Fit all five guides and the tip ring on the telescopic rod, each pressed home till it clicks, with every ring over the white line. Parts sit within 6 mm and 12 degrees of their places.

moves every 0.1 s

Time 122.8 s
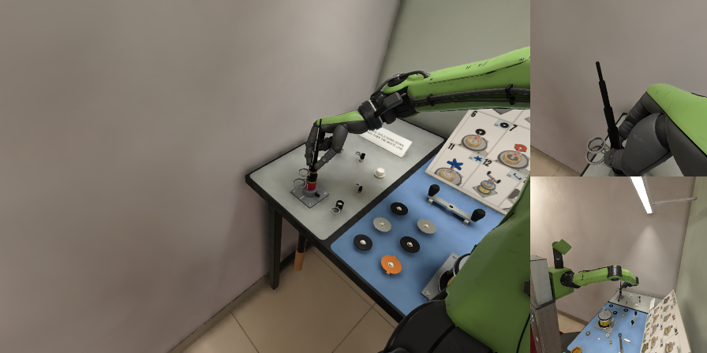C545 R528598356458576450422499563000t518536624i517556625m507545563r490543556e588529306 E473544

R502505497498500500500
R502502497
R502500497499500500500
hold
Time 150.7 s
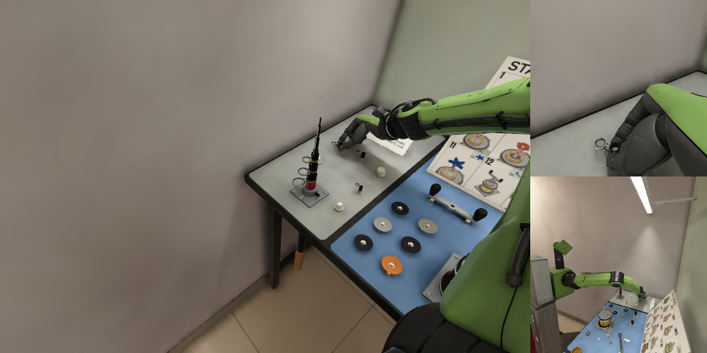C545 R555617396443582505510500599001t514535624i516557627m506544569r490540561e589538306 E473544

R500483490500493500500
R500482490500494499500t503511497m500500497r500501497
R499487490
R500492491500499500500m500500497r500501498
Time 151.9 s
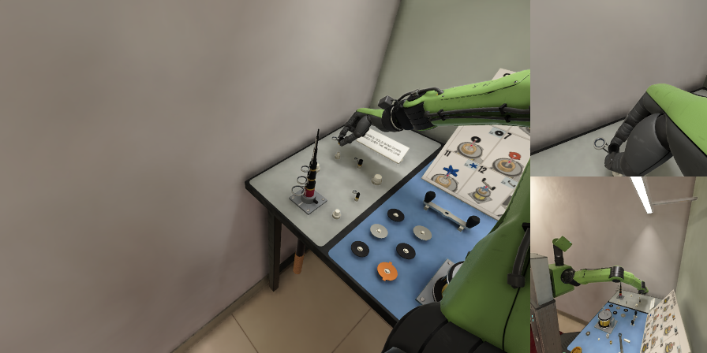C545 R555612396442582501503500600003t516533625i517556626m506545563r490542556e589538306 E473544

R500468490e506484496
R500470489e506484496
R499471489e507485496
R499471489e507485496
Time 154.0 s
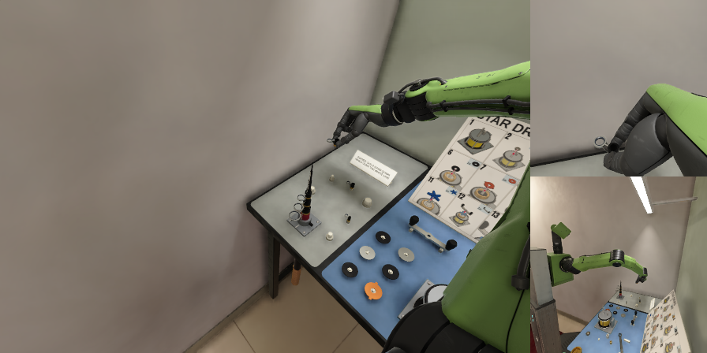C545 R549607388445582485474501597003t517533625i517556626m506545563r490543555e588534305 E473544

R484481469500481500500
R483481468499480500500
R483481468499481499500
R482481468500481499500
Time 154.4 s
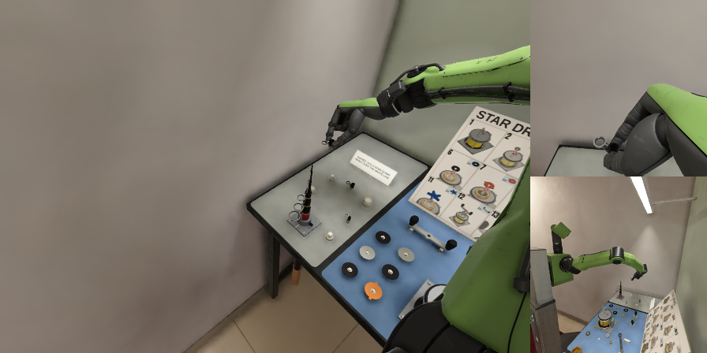C545 R542601378452582469448502585003t517533625i517556626m506545563r490543555e586530306 E473544

R481481468500481500500
R480483466500481500500t500513496
R480485465500481499500
R478490464500481500500
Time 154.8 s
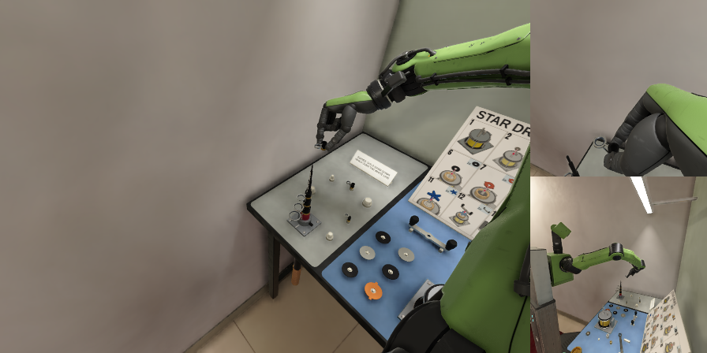C545 R534594367463583458426502567003t516533625i517556626m506545563r490543555e582524306 E473544

R477495464499483500500
R481499469499487500500
R487501477500491500500
R493501486500495500500
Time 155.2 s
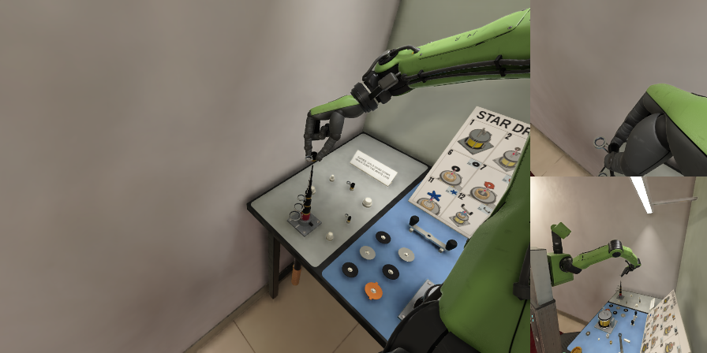C545 R526593356473583451414502551003t516533625i517556626m506545563r490543555e580521306 E473544

hold
R500500496
hold
hold
R501503497501500501500
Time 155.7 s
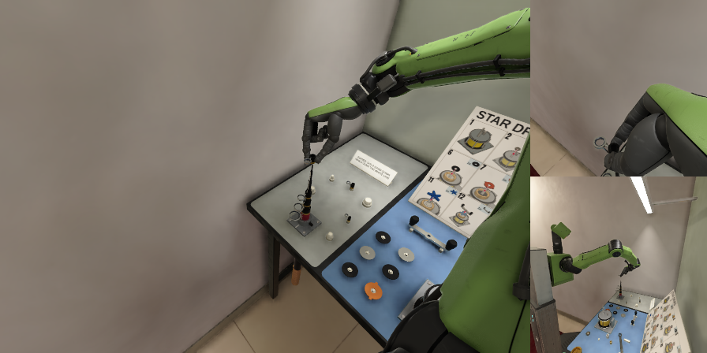C545 R526593355473583450413502550003t516533625i517556626m506545563r490543555e579521306 E473544

R503506497502500502500
R502507496502500502500
R501507496501501501500
R500511496500502500500
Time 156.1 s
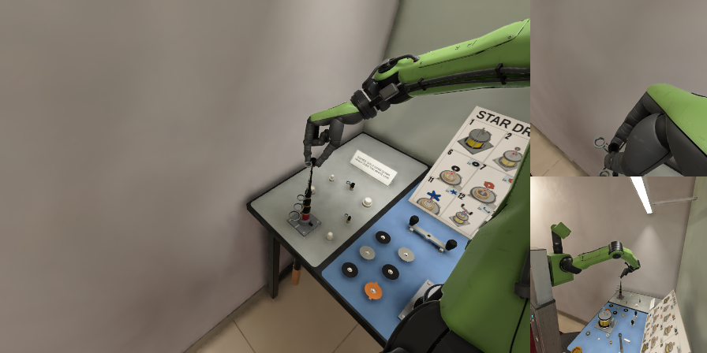C545 R527596356471583452414499551003t516533625i517556626m506545563r490543555e581523306 E473544

R500516496500503500500
R500519496500504500500
R501519495500505500500
R501516495500504500500
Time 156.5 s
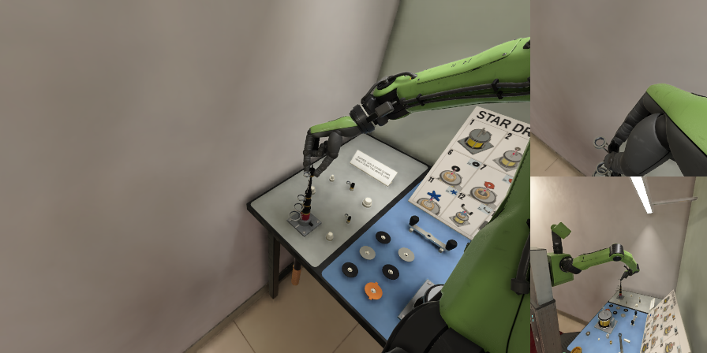C545 R527604355468583454417499556003t516533625i517556626m506545563r490543555e583527307 E473544

R500512495500504499500
R499506496
hold
R500499496501500500500
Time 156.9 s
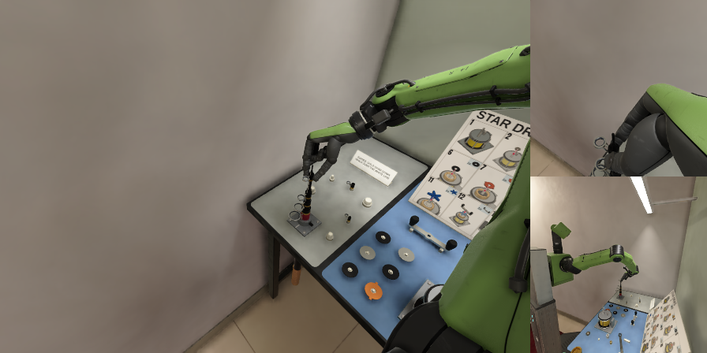C545 R527607355467583455419500558003t516533625i517556626m506545563r490543555e584528307 E473544

hold
hold
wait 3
R500498496
hold
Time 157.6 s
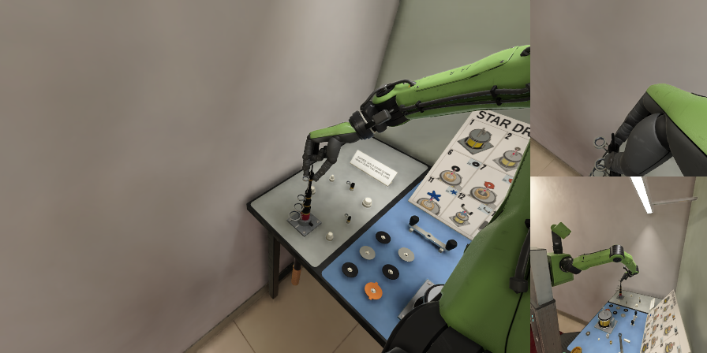C545 R527607355467583455419499558003t516533625i517556626m506545563r490543555e584528307 E473544

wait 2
R500501495
R500503495500501499500
R500504495
R500505495500502500500
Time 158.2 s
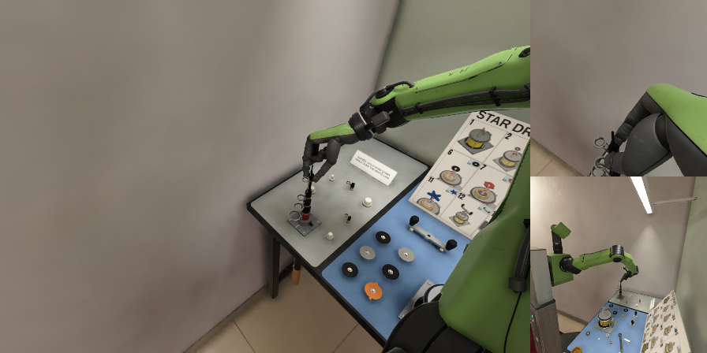C545 R527608355467583455419500559003t516533625i517556626m506545563r490543555e584528307 E473544

R500506495500502500500
R500506495500503500500
R500506496500503500500
R500506496500503500500
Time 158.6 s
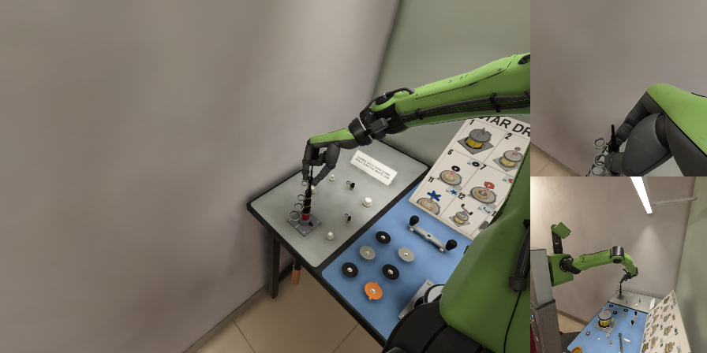C545 R527611355465583456421500562003t516533625i517556626m506545563r490543555e585530307 E473544

R500506495
R500506495500502500500
R500506496500503500500
R500505496500503500500
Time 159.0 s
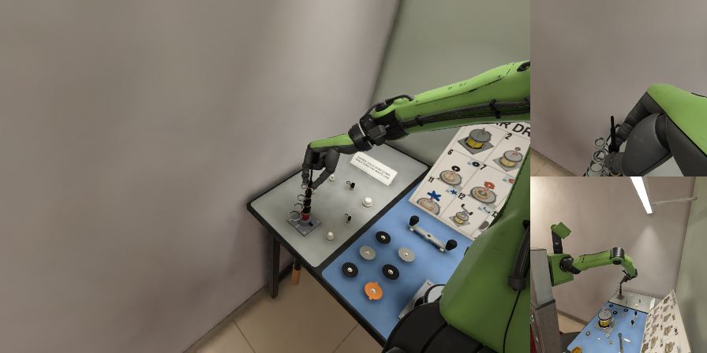C545 R527614355464583458424500565003t516533625i517556626m506545563r490543555e586532306 E473544

hold
R500500496
hold
hold
Rt501510497i501490497
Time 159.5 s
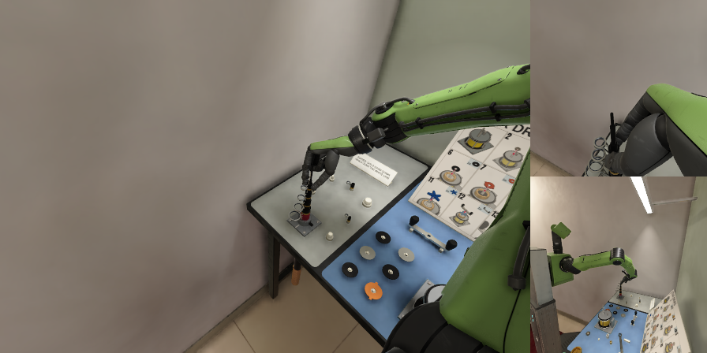C545 R527615355463583458425500566003t516533625i517556626m506545563r490543555e586532306 E473544

Rt500504499i500497499
Rt500499500i500501500
Rt500498500i500502500
Rt500496500i500503500
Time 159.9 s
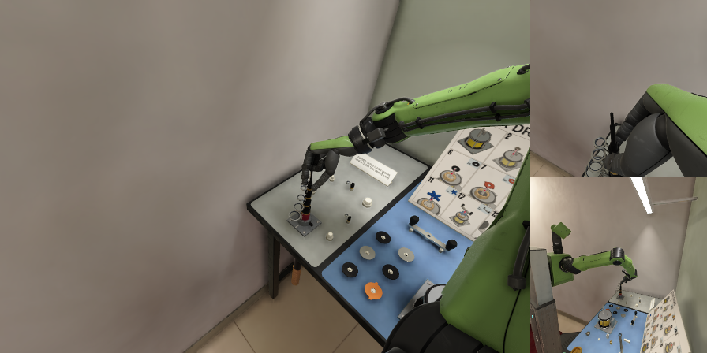C545 R527615355463583458425500566005t516532625i516558627m506545563r490543555e586532306 E473544

Rt500496500i500504500
Rt500489500i499513499m500498503r500498504
Rt500492500m500499503r500497506
Rt500496500i499508499m500499507r500497507
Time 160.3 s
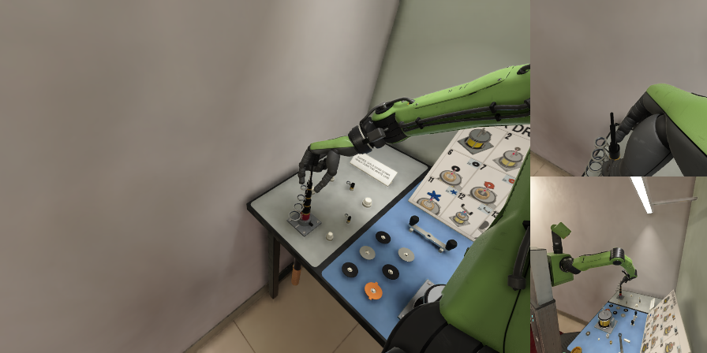C545 R527615355463583458425500566019t516522625i516569626m506544565r490541559e586532306 E473544

Rm500500506r500499506
Rm500500506r500500504
Rm500500502r500500503
Rm500500502
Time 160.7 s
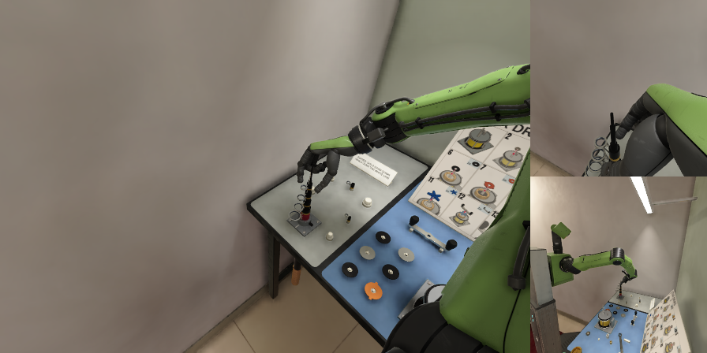C545 R527615355463583458425500566020t516522625i515571625m506543573r490540566e586532306 E473544

Rm500500502r500500501
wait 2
R500496495500498500500
R500494495500497499500
R500492495500496499500
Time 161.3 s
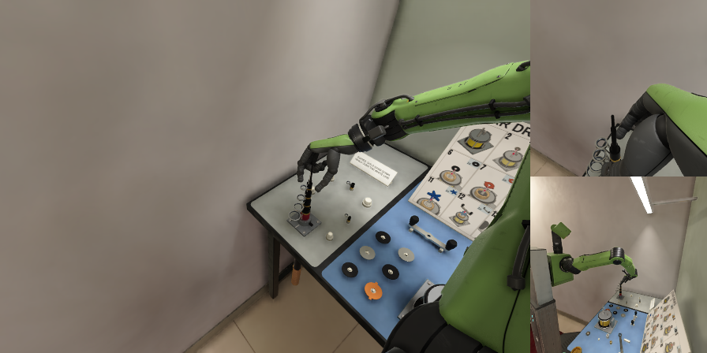C545 R527613355465583457423500563020t516522625i515571625m506543574r490540566e585532307 E473544

R500492495500496500500
hold
hold
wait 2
R501499495
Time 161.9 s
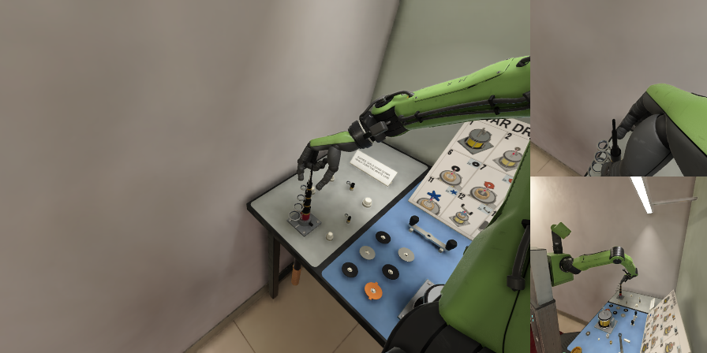C545 R527612355466583456421500561020t516522625i515571625m506543574r490540566e585531307 E473544

hold
hold
hold
hold
Rt500505500i500496500
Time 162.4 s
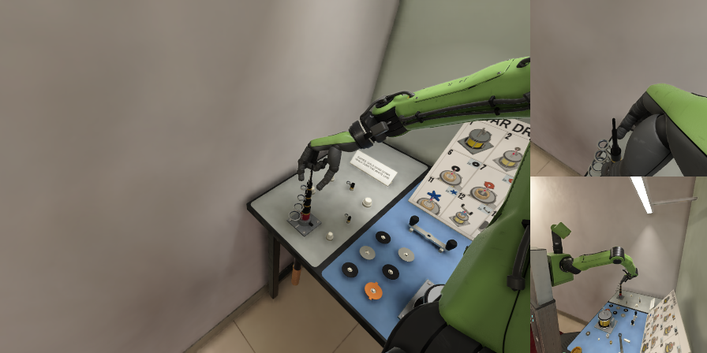C545 R527612355466583456421500561020t516522625i515571625m506543574r490540566e585531307 E473544

Rt500506500i500495500
Rt500506500i500495500
Rt500505500i500495500
Rt499505500i500495500
